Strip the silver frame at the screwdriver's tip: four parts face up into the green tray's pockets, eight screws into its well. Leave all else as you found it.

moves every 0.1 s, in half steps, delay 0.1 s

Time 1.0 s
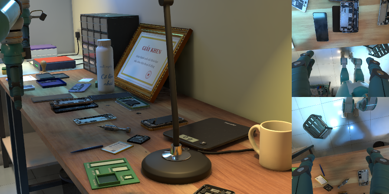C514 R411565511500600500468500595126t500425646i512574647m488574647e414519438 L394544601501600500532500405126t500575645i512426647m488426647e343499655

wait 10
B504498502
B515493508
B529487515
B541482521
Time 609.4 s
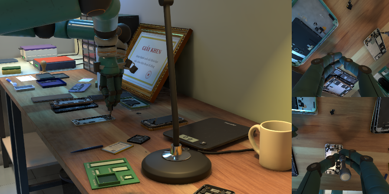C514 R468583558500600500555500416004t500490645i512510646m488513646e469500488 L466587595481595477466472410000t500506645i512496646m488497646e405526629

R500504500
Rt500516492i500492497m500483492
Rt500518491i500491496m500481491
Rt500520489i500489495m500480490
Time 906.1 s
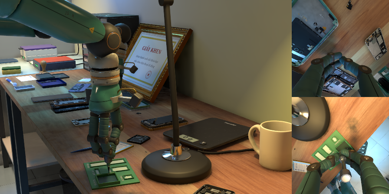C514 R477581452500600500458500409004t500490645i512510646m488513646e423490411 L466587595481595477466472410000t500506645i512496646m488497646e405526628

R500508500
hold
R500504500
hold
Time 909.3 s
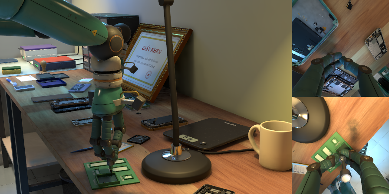C514 R478582452500600500458500409004t500490645i512510646m488513646e424491412 L466587595481595477467472410000t500506645i512496646m488497646e405526629

R483478509
R478478512
R474486512
R474496512
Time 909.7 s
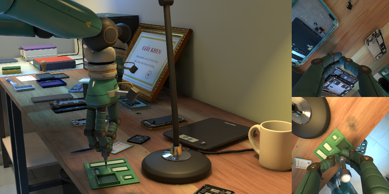C514 R474577454500600499458500409004t500490645i512510646m488513646e420489410 L466587595481595477467472410000t500506645i512496646m488497646e405526628

R483500507
hold
hold
hold
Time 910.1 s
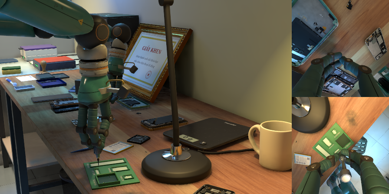C514 R471577455500600499458500409004t500490645i512510646m488513646e419488410 L466587595481595477467472410000t500506645i512496646m488497646e405526628

hold
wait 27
R499482516500496500500
R498468537500492500500
R500476571500482500500
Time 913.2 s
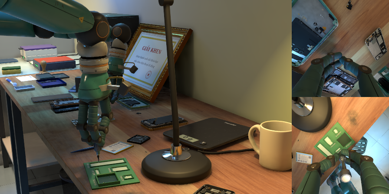C514 R471573458500600500461500408004t500490645i512510646m488513646e420488410 L466587595481595477466472410000t500506645i512496646m488497646e405526628

R500492597500474500500
R500500611500470500500
R500500613500470500500
R500500613500470500500
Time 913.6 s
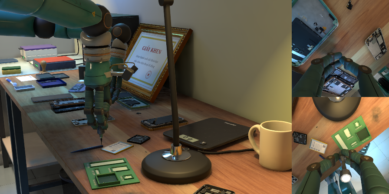C514 R471572480500600499481499402004t500490645i512510646m488513646e436495417 L466587595481595477467472410000t500506645i512496646m488497646e405526628

R498500614500468502500e586530565
R500500611502468500500
R500500611502470500500
R498502612500470500500
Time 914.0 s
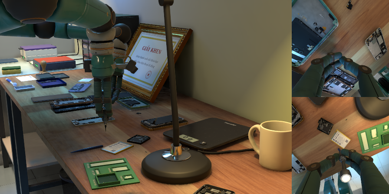C514 R470572504500600500504500400004t500490645i512510646m488513646e453501433 L466587595481595477466472410000t500506645i512496646m488497646e405526629

R498500614500470500500
R498498612500470500500
R498500612500470500500
R498500612502470500500e536512606
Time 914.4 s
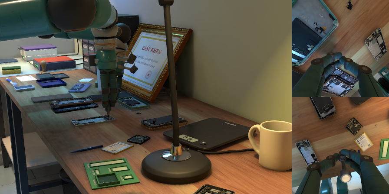C514 R470572529500600499526499404004t500490645i512510646m488513646e466507455 L466587595481595477466472410000t500506645i512496646m488497646e405526629

R500500609502470500500
R499498606502470500500i500494498m500481491
R500502599500472500500t500514493i500495498m500482491
R500514577500480498500
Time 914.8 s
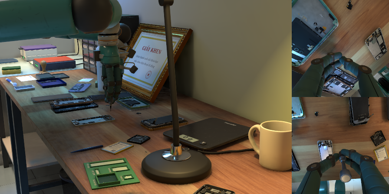C514 R470572549499600500545500410004t500490645i512509646m488513646e470509472 L466587595481595477467472410000t500506645i512496646m488497646e405526629

R498528551500486498500
R500536524m500482492
R501534508502498500500
R500522500
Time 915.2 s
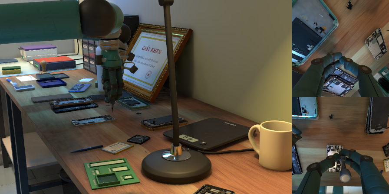C514 R470578559500600499552499415004t500490645i512509646m488513645e470512484 L466587595481595477466472410000t500506645i512496646m488497646e405526629

R500508498
hold
hold
hold
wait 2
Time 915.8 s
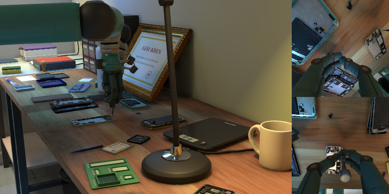C514 R470580558500600500552500415004t500490645i512509646m488513645e470514484 L466587595481595477467472410000t500506645i512496646m488497646e405526629

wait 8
R502506500
R502512500
R500514500
R500510500
R500508500
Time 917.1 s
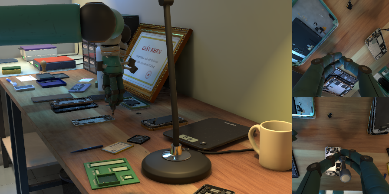C514 R470582558500600500552500415004t500490645i512509646m488513645e470515484 L466587595481595477467472410000t500506645i512496646m488497646e405526629

hold
R500504500
R500504500
hold
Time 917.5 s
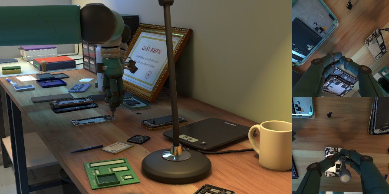C514 R470583558500600500552500415004t500490645i512509646m488513645e470516484 L466587595481595477466472410000t500506645i512496646m488497646e405526629

Rt500517492i500493498m500481491
Rt500519490i500492497m500479490
Rt500521489i500490496m500478489
hold
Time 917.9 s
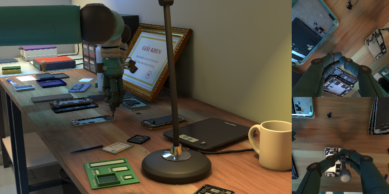C514 R470583558500600500552500415003t500490645i512509646m488513645e470516484 L466587595481595477467472410000t500506645i512496646m488497646e405526629

hold
hold
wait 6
R500498500
R500494500
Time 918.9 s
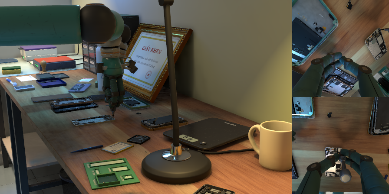C514 R470583558500600500552500415003t500491645i512509646m488513645e470516484 L466587595481595477466472410000t500506645i512496646m488497646e405526629

Rt500518491i500492497m500479490
Rt500514493i500495498m500482492
hold
R498500500
hold
R500502500
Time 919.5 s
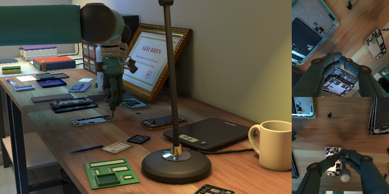C514 R470583558500600500552500415004t500490645i512509646m488513645e470516484 L466587595481595477466472410000t500506645i512496646m488497646e405526629

R500504500
R500506500e500494500
hold
R500504500t500516493i500494498
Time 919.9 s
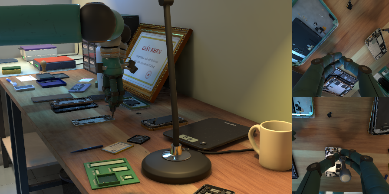C514 R470583558500600500552500415004t500490645i512509646m488513645e470515484 L466587595481595477467472410000t500506645i512496646m488497646e405526629

Rt500515493i500495498m500483492
Ri500494498m500482492
Rt500518491i500492497m500480491
Rt500520490i500490496m500479490
Rt500521489m500478489
hold
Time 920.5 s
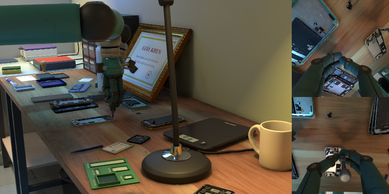C514 R470583558500600500552500415003t500491645i512509646m488513645e470515484 L466587595481595477467472410000t500506645i512496646m488497646e405526629

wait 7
R500504498500494500500
R500504500500470500500
R498504500498442500500
R498504500498418500500
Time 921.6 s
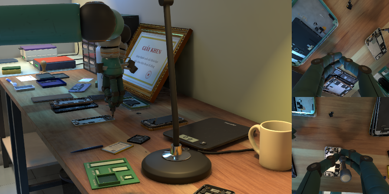C514 R470583558500600500560500420003t500491645i512509646m488513645e470515484 L466587595481595477466472410000t500506645i512496646m488497646e405526629

R498504500500404500500
R498504498500396500500e500498498
R497504496500394500500
R498504498500396500500
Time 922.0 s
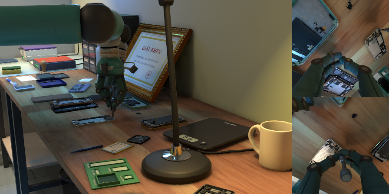C514 R470583558500600500596500473003t500491645i512509646m488513645e470515484 L466587595481595477467472410000t500506645i512496646m488497646e405526629

R498504498498396500500
R499504496498396500500e500496498
R499504496500402500500
R500504498500438500500
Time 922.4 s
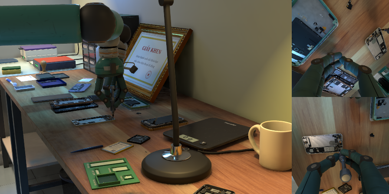C514 R469583558500600500583500555003t500490645i512509646m488513645e470515484 L466587595481595477467472410000t500506645i512496646m488497646e405526628

hold
R500504500500496500500
hold
hold
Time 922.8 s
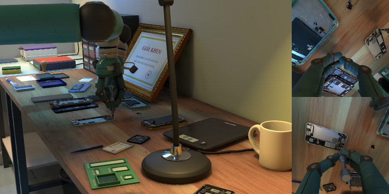C514 R469583558501600500572500570003t500491645i512509646m488513645e470515484 L466587595481595477467472410000t500506645i512496646m488497646e405526628

hold
hold
hold
hold
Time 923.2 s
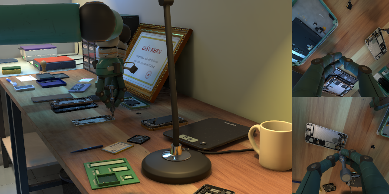C514 R469583558501600500572500570003t500491645i512509646m488513645e470515484 L466587595481595477466472410000t500506645i512496646m488497646e405526628

hold
hold
hold
hold
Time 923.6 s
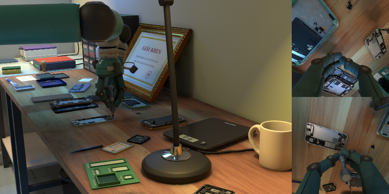C514 R469583558501600500572500570003t500491645i512509646m488513645e470515484 L466587595481595477466472410000t500506645i512496646m488497646e405526628

hold
R502504498500470500500
R502504498498438500500
R502504498498416500500
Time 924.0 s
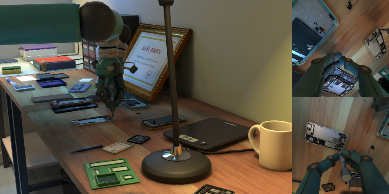C514 R469583557501600500566499575003t500491645i512509646m488513645e470515483 L466587595481595477466472410000t500506645i512496646m488497646e405526628

R502504498500404502500e500498500
R501504496500396502500
R504504497500396500500
R504504497500396500500
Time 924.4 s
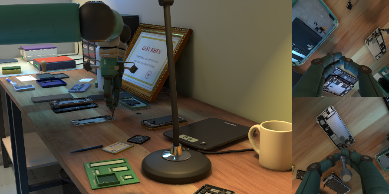C514 R469583557500600500495500600003t500491645i512509646m488513645e470515483 L466587595481595477466472410000t500506645i512496646m488497646e405526628

R502504498500396500500e500498502
R502504498500394500500
R502504500500402500500
R502504500498438500500
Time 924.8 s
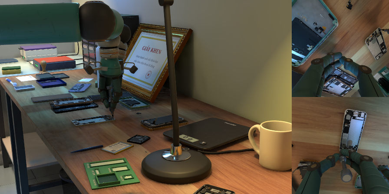C514 R470583556500600500427500569003t500491645i512509646m488513645e470515482 L466587595481595477466472410000t500506645i512496646m488497646e405526628

R500504500498476500500
hold
hold
hold
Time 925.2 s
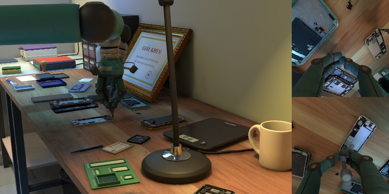C514 R470583556500600500416500554003t500491645i512509646m488513645e470515483 L466587595481595477466472410000t500506645i512496646m488497646e405526628

hold
hold
hold
hold
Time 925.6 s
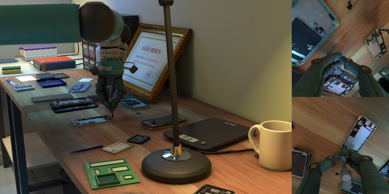C514 R470583556500600500416500554003t500491645i512509646m488513645e470515483 L466587595481595477466472410000t500506645i512496646m488497646e405526628

hold
hold
hold
hold
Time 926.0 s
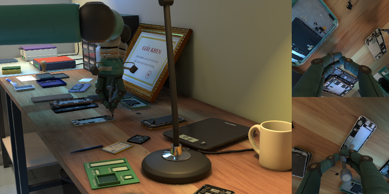C514 R470583556500600500416500554003t500491645i512509646m488513645e470515483 L466587595481595477466472410000t500506645i512496646m488497646e405526628

hold
R502504500500470500500
R502504500500440500500e500496500
R504504501500418500500
R504504501500404500500
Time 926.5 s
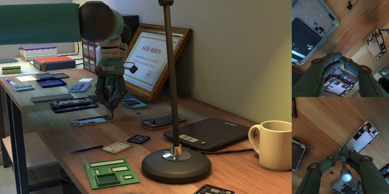C514 R470583556500600500404500528003t500491645i512509646m488513645e470515483 L466587595481595477466472410000t500506645i512496646m488497646e405526628

R502504502498398500500
R502504502498396500500e500498502
R503504504500396500500i500489495m500479490
R503504504500396500500
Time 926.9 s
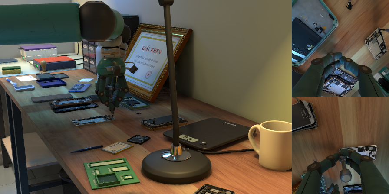C514 R471583557500600500415500447003t500491645i512509646m488513645e470514483 L466588595481595477466472410000t500506645i512496646m488497646e405526629

R500504502498396500500
R500504502498404500500e499498506
R500504502500438500500
hold
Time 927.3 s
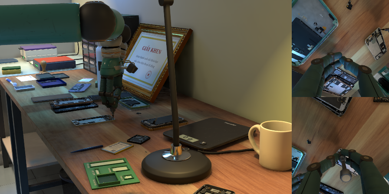C514 R471583558500600500463500407003t500490645i512509646m488513645e470514484 L466587595481595477466472410000t500506645i512496646m488497646e405526628

hold
hold
hold
hold
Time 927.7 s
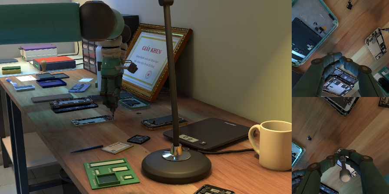C514 R471583558500600500465500406003t500491645i512509646m488513645e470514484 L466587595481595477467472410000t500506645i512496646m488497646e405526628

hold
hold
hold
hold
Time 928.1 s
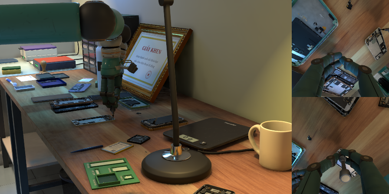C514 R471583558500600500465500406003t500490645i512509646m488513645e470514484 L466587595481595477466472410000t500506645i512496646m488497646e405526628

hold
hold
hold
hold
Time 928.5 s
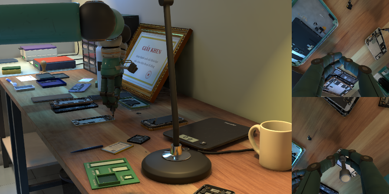C514 R471583558500600500465500406003t500490645i512509646m488513645e470514484 L466587595481595477466472410000t500506645i512496646m488497646e405526628

R500500498
R500494498
R500486500
R500482500500506500500t500516492i500494497m500483492
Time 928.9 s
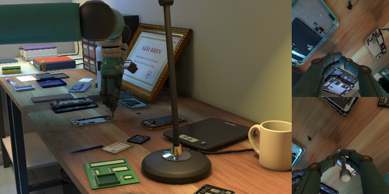C514 R471582558500600500465500406003t500490645i512509646m488513645e470514484 L466587595481595477467472410000t500506645i512496646m488497646e405526628

R500486500500542500500t500514493i500495498m500483493
R502494498500580500500
R502500498500596500500e500496500
R499500496500600500500t500517492i500492497m500481492
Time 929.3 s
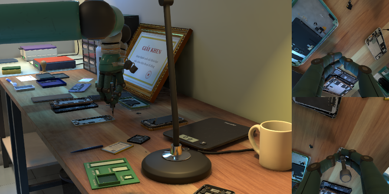C514 R471580557500600500426500433004t500490645i512509646m488513646e470513483 L466587595481595477467472410000t500506645i512496646m488497646e405526628

R497498496500602500500t500519490i500490496m500480490
R498500498500602500500t500521488i500489495m500478489
R498502498500600500500e500496500
R498500498500594500500t500521489
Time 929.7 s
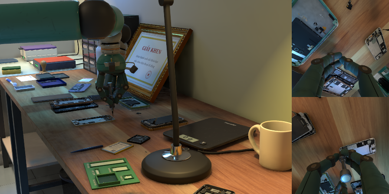C514 R471581557500600499400500501003t500491645i512509646m488513645e470513483 L466587595481595477467472410000t500506645i512496646m488497646e405526628

R500498498502560500500
R500500500
R500500500500504500500t500518491i500491497m500480491
Rt500514494i500494498m500483493
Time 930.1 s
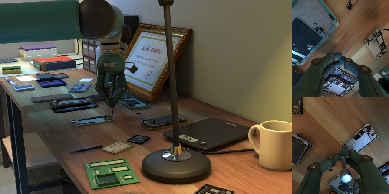C514 R470580556500600500404500528003t500491645i512509646m488513645e470513482 L466587595481595477466472410000t500506645i512496646m488497646e405526628

hold
Rt500514493
Rt500515493
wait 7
R498500500500542500500
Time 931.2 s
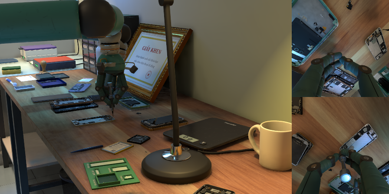C514 R470580556500600500404500528004t500490645i512509646m488513646e470513482 L466587595481595477467472410000t500506645i512496646m488497646e405526628

R496500501500586500500
R496500501500604500500t500516492i500493497m500482492e500496500
R496500501500606500500t500518490i500491496m500481491
R496500501500606500500t500520489i500490495m500479490
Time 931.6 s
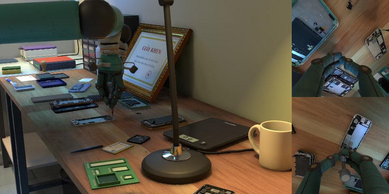C514 R470580556500600500436500577004t500490645i512509646m488513646e470512483 L466587595481595477466472410000t500506645i512496646m488497646e405526628

R496500501500604500500t500521489i500489495m500478490e500498500
R498500502502604500500
R499500504502606500500
R498500502500606500500e499494506
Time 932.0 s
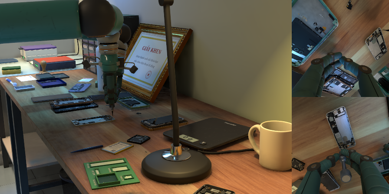C514 R469580557500600500508500600003t500491645i512509646m488513646e470513483 L466587595481595477466472410000t500506645i512496646m488497646e405526629

R498500502500606500500
R501500504500606500500
R501502504500606500500
R501498504502606500500e500496502
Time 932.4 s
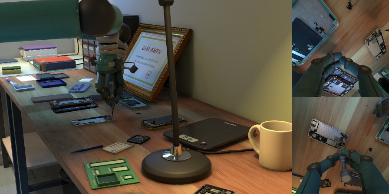C514 R469581558500600500576500565003t500491645i512509646m488513646e470512484 L466587595481595477467472410000t500506645i512496646m488497646e405526628

R502500502502606500500
R502500502500606500500
R503498504500604500500
R502500502500604500500e500498500
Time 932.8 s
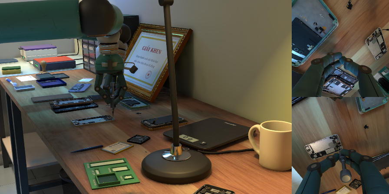C514 R469580558500600500600500503003t500491645i512509646m488513646e470512484 L466587595481595477466472410000t500506645i512496646m488497646e405526629

R504500499500606500500
R504500499500606500500e500496498
R504500501502598500500
R502506500500562500500
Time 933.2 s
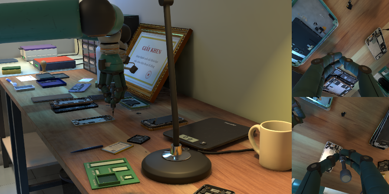C514 R470580558500600500567500426003t500491645i512509646m488513646e470512484 L466587595481595477466472410000t500506645i512496646m488497646e405526629

R500510498500524500500
R500512500t500518490i500491496m500480490
R500510500t500514493i500495498m500483492
R500508500
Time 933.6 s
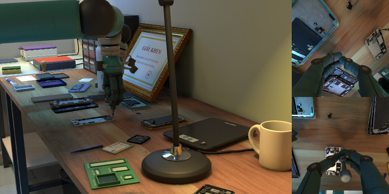C514 R470582558500600500552500415003t500491645i512509646m488513646e470513484 L466587595481595477467472410000t500506645i512496646m488497646e405526628

R500504500
R500504500
hold
hold
